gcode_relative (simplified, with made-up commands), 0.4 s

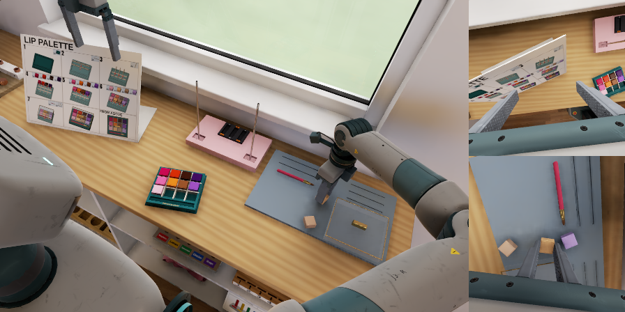R 651 -288 46, 0 0 -100, 95 -32 0, 28. L 605 457 317, 0 0 -100, 0 -100 0, 128. Base. Camera 42 -243 813, 60 26 -76, 45 -89 6

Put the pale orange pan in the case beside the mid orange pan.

T1 G91 G1 X-30.7 Y60.7 Z42.5 A0.2 B0.0 C5.4 S0.4
